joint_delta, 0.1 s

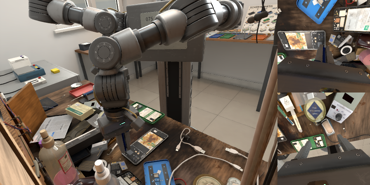R joints 109 19 -107 136 -70 5 49, 370 -140 92, 0 0 -100, -41 -91 0, 88. L joints 98 -11 -116 54 -71 22 29, 600 -9 44, 0 0 -100, 79 -61 0, 8. Torso joints 616. Base. Camera 912 215 425, -80 -39 -47, -38 92 -11

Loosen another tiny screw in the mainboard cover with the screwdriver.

R498500498499500497498500 L488493508475484497780492 T502 B500500500
